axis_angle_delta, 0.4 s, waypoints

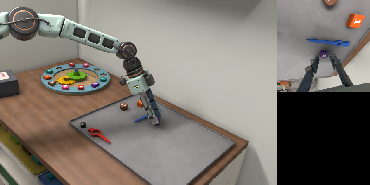R 676 -480 39, 17 -47 -87, 94 33 1, 41. Base. Camera -152 -973 639, 72 51 -46, 61 -79 8

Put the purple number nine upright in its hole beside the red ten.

position: 0.0 0.0 0.0; rotation: -0.91 0.41 0.12 0.9; gripper: 0.1
base: 0.0 0.0 0.0
